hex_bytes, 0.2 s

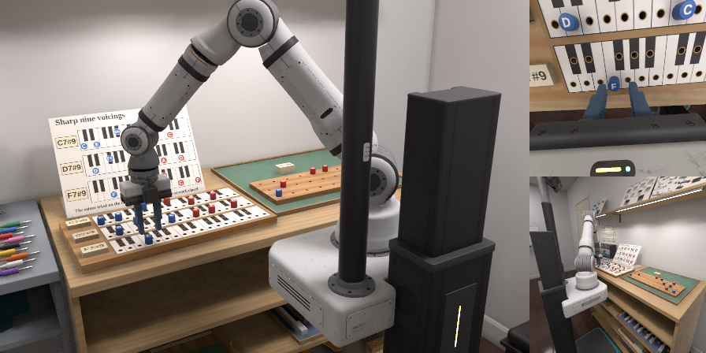R -290 519 1142, 1 100 0, 86 -1 51, 31. Base. Camera 586, -1 33 94, 100 2 0

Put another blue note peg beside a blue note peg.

84A99D769800800800B71800800800
